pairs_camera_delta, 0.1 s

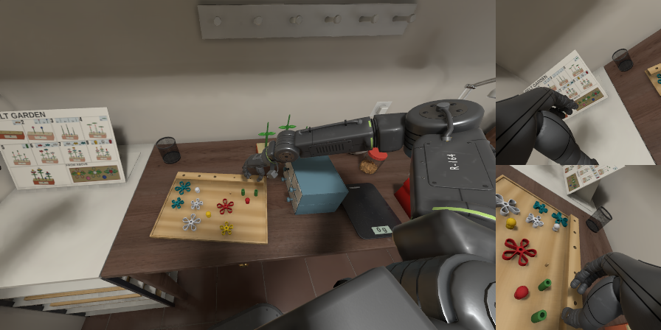R 21 44 648, 1 69 72, -87 -35 34, 27, tips 13 20 104, 20 59 105, 6 59 105, -8 34 55, -18 33 50. L -458 38 297, 0 70 72, 36 67 -65, 81, tips 13 10 103, 18 -89 104, 3 -90 105, -11 -90 102, -24 -88 86. Base. Head -21 46. Camera 593, 0 -70 -72

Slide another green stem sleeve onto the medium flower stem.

R: position x=-26 y=+21 z=+6 rotation rx=+0.0 ry=-6.6 rz=-6.1 thumb thumb_x=+0 thumb_y=+0 thumb_z=+0 index index_x=+0 index_y=+0 index_z=+0 middle middle_x=+0 middle_y=+0 middle_z=+0 ring ring_x=+0 ring_y=+0 ring_z=+0 little little_x=+0 little_y=+0 little_z=+0 | L: position x=+0 y=+0 z=+0 | base forward=+0 left=+0 turn_left=+0.0
